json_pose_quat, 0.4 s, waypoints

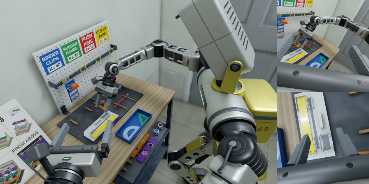R 560 -127 87, 26 51 -82, 89 -45 0, 52. L 448 222 363, 5 -100 -7, -99 -6 11, 110. Base. Camera 265 491 712, 12 -76 -63, -99 -11 -5
{"right": {"position": [0.560, -0.127, 0.087], "rotation": [0.157, -0.812, -0.498, -0.259], "gripper": 0.052}, "left": {"position": [0.448, 0.222, 0.363], "rotation": [0.495, 0.557, -0.474, 0.470], "gripper": 0.110}, "base": [0.000, 0.000, 0.000]}

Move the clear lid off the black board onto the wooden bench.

{"right": {"position": [0.573, -0.228, 0.106], "rotation": [0.151, -0.817, -0.500, -0.243], "gripper": 0.099}}
